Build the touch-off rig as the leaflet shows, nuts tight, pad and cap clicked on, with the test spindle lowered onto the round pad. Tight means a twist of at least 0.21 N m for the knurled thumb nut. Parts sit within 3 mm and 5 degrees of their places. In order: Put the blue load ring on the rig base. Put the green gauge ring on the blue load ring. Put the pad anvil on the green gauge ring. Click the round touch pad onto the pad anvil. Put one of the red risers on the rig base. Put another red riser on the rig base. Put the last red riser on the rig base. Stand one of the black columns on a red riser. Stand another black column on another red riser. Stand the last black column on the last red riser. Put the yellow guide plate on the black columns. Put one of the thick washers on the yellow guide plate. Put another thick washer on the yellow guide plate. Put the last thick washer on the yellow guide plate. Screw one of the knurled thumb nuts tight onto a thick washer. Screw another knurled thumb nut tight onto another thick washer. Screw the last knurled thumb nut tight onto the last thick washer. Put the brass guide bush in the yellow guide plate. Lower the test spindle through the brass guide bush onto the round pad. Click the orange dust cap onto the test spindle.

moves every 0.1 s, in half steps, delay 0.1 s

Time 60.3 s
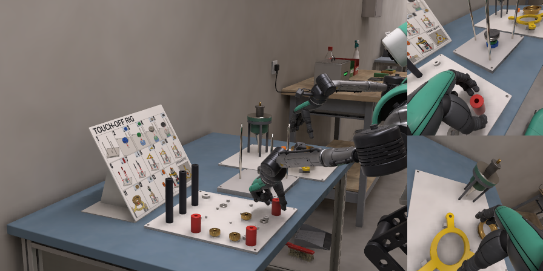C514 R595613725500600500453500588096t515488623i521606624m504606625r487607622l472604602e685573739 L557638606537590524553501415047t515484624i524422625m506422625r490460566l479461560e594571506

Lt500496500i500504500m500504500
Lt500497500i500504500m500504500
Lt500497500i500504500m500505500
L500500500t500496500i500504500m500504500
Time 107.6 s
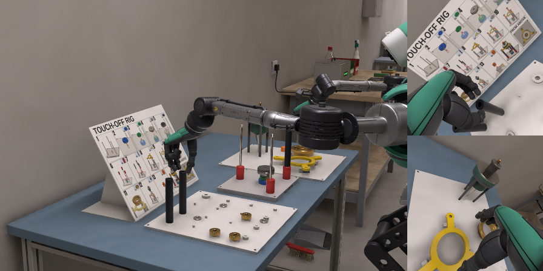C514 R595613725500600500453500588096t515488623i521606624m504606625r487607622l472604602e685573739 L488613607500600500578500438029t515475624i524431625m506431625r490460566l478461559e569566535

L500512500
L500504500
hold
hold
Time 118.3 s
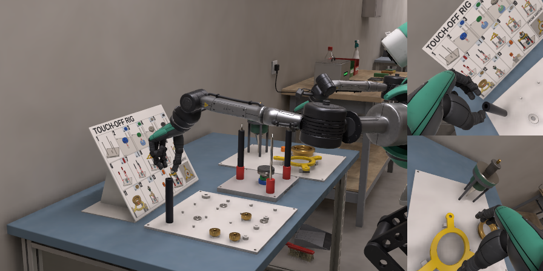C514 R595613725500600500453500588096t515488623i521606624m504606625r487607622l472604602e685573739 L479605591500600501578501438029t515475625i524432626m506432626r490460566l479461560e570564533

L500518500
L500534500499498499500
L501542499
L501538501
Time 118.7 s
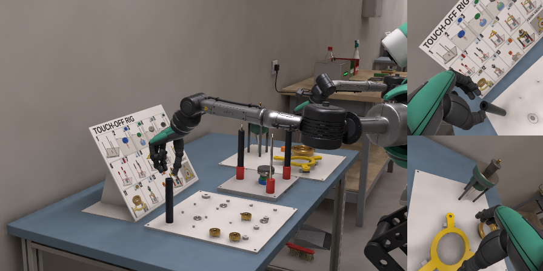C514 R595613725500600500453500588096t515488623i521606624m504606625r487607622l472604602e685573739 L479608591500600500579500438029t515475625i524432626m506432626r490460566l479461560e570565533

L500534500
L500524500
L500512500
hold
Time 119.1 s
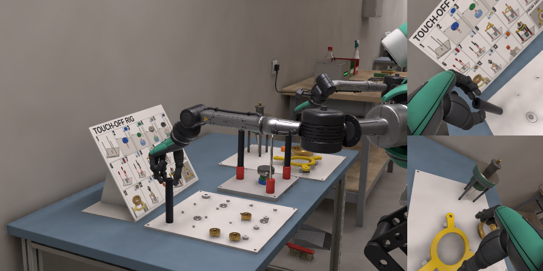C514 R595613725500600500453500588096t515488623i521606624m504606625r487607622l472604602e685573739 L479616591500600500579500439029t515475625i524432626m506432626r490460566l479461560e570567533

L501500499
hold
Lt500495500i500504500m500504500
Lt500493500i500506500m500506500
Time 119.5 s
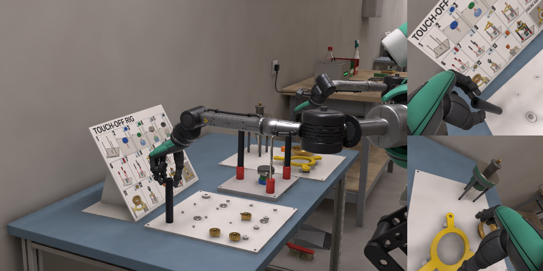C514 R595613725500600500453500588096t515488623i521606624m504606625r487607622l472604602e685573739 L479616591500600500579500439029t515475625i524432626m506432626r490460566l479461560e570567532

Li500506500m500506500
Lt500494500i500506500m500506500
Lt500499499i500506499m500506499
Lt500497499i500502499m500502499
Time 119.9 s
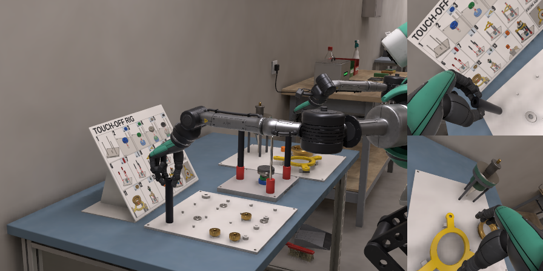C514 R595613725500600500453500588096t515488623i521606624m504606625r487607622l472604602e685573739 L479616591500600500579500439017t515470625i524438626m506438626r490460566l479461560e570567532

Lt501490497i499504498m500503498r500500499l500500499
Lt502482495i499505498m500505497r500500497l500500497
Lt502480493i498508497m500508496l501500497
Lt501481494i498509497r500500497
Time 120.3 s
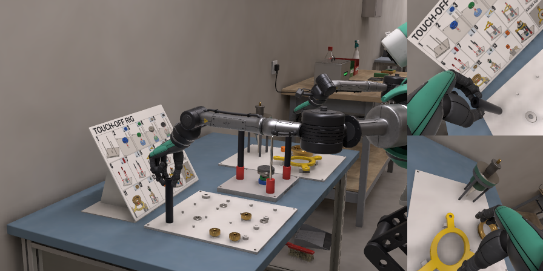C514 R595613725500600500453500588096t515488623i521606624m504606625r487607622l472604602e685573739 L479616591500600500579500439015t515469625i524439625m506439625r490460565l479461559e570567532

Lr500500497l501499497
Lt501483495
Lr500500497l500500498
L501494501r500499497l500500498
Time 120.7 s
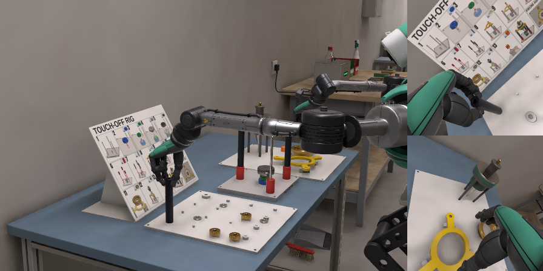C514 R595613725500600500453500588096t515488623i521606624m504606625r487607622l472604602e685573739 L479616591500600500579500439014t515468624i524438625m506439625r490460562l479461555e570567532

L510472507
L521448516
L546436534r500499498l500499498
L569438550e515478478
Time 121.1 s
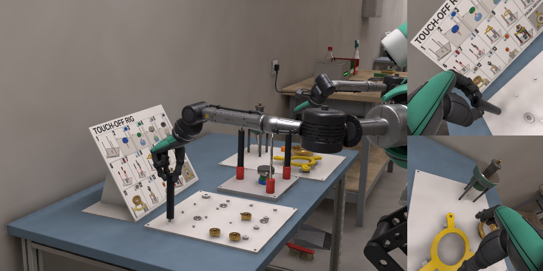C514 R595613725500600500453500588096t515488623i521606624m504606625r487607622l472604602e685573739 L481612592500600500579500439014t515468625i524438625m506439625r490459558l479460553e570566532

L580438559e516478479
L579440560r500499499l500499499e513478485
L579440560
L582444560
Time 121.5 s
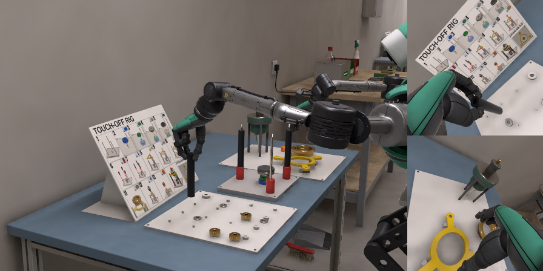C514 R595613725500600500453500588096t515488623i521606624m504606625r487607622l472604602e685573739 L494601602500600500579500439014t515468625i524438625m506439625r490459557l478459551e573562527

L582440560
L579440560
L580440562
L580442562
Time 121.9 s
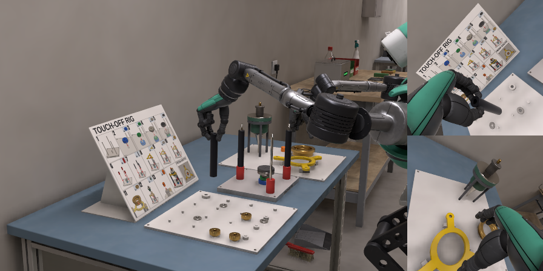C514 R595613725500600500453500588096t515488623i521606624m504606625r487607622l472604602e685573739 L511589614500600500579500439014t515468625i524438625m506439625r490458556l478459551e573558528

L580442559e492464527
L580442559
L580442559
L582444560
